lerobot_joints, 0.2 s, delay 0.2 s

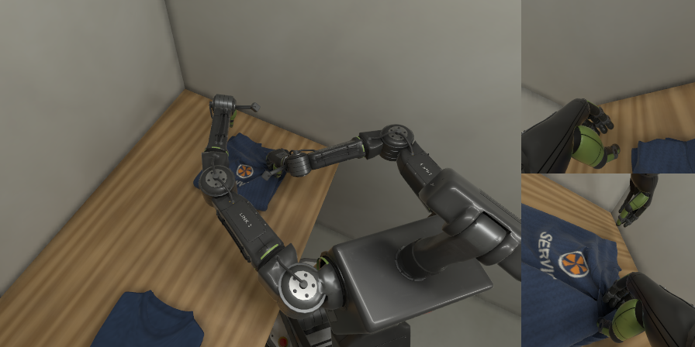R joints 84 2 -101 88 46 -74 88, 493 104 46, 0 0 -100, 99 15 0, 25, tips 15 27 124, 21 68 125, 4 67 125, -12 66 122, -28 69 109. L joints 85 24 -87 43 82 -51 6, 722 211 109, 0 0 -100, -97 25 0, 25, tips 15 -27 125, 21 -67 126, 4 -67 125, -13 -68 122, -28 -70 109. Torso joints 365. Base. Camera -4 356 984, 46 -19 -87, -28 -96 5
{"right_j1.pos": 83.6, "right_j2.pos": 2.4, "right_j3.pos": -101.2, "right_j4.pos": 88.5, "right_j5.pos": 45.6, "right_j6.pos": -74.0, "right_j7.pos": 87.9, "right_grip.pos": 26, "right_thumb_x.pos": 15.1, "right_thumb_y.pos": 26.9, "right_thumb_z.pos": 124.2, "right_index_x.pos": 20.9, "right_index_y.pos": 67.6, "right_index_z.pos": 125.2, "right_middle_x.pos": 3.9, "right_middle_y.pos": 66.7, "right_middle_z.pos": 125.1, "right_ring_x.pos": -12.3, "right_ring_y.pos": 66.1, "right_ring_z.pos": 121.9, "right_little_x.pos": -27.8, "right_little_y.pos": 68.6, "right_little_z.pos": 109.3, "left_j1.pos": 85.2, "left_j2.pos": 23.6, "left_j3.pos": -86.5, "left_j4.pos": 43.0, "left_j5.pos": 81.9, "left_j6.pos": -50.7, "left_j7.pos": 5.9, "left_grip.pos": 27, "left_thumb_x.pos": 15.2, "left_thumb_y.pos": -26.8, "left_thumb_z.pos": 124.6, "left_index_x.pos": 20.9, "left_index_y.pos": -67.2, "left_index_z.pos": 125.7, "left_middle_x.pos": 4.2, "left_middle_y.pos": -67.4, "left_middle_z.pos": 125.4, "left_ring_x.pos": -12.7, "left_ring_y.pos": -67.9, "left_ring_z.pos": 121.6, "left_little_x.pos": -27.9, "left_little_y.pos": -69.7, "left_little_z.pos": 109.0, "t1.pos": 364.6, "forward.pos": 0.0, "left.pos": 0.0, "turn_left.pos": 0.0}

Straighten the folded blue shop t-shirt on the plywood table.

{"right_j1.pos": 83.6, "right_j2.pos": 2.4, "right_j3.pos": -101.2, "right_j4.pos": 88.5, "right_j5.pos": 45.6, "right_j6.pos": -74.0, "right_j7.pos": 87.9, "right_grip.pos": 12, "right_thumb_x.pos": 15.2, "right_thumb_y.pos": 33.3, "right_thumb_z.pos": 124.3, "right_index_x.pos": 20.8, "right_index_y.pos": 59.9, "right_index_z.pos": 125.3, "right_middle_x.pos": 3.9, "right_middle_y.pos": 58.4, "right_middle_z.pos": 125.2, "right_ring_x.pos": -12.4, "right_ring_y.pos": 56.0, "right_ring_z.pos": 122.0, "right_little_x.pos": -27.9, "right_little_y.pos": 59.2, "right_little_z.pos": 109.4, "left_j1.pos": 85.2, "left_j2.pos": 23.6, "left_j3.pos": -86.5, "left_j4.pos": 43.0, "left_j5.pos": 81.9, "left_j6.pos": -50.7, "left_j7.pos": 6.0, "left_grip.pos": 27, "left_thumb_x.pos": 15.0, "left_thumb_y.pos": -26.0, "left_thumb_z.pos": 125.1, "left_index_x.pos": 20.9, "left_index_y.pos": -67.1, "left_index_z.pos": 125.7, "left_middle_x.pos": 3.9, "left_middle_y.pos": -67.3, "left_middle_z.pos": 125.5, "left_ring_x.pos": -12.4, "left_ring_y.pos": -68.0, "left_ring_z.pos": 121.5, "left_little_x.pos": -27.8, "left_little_y.pos": -69.8, "left_little_z.pos": 108.9, "t1.pos": 364.6, "forward.pos": 0.0, "left.pos": 0.1, "turn_left.pos": 0.0}
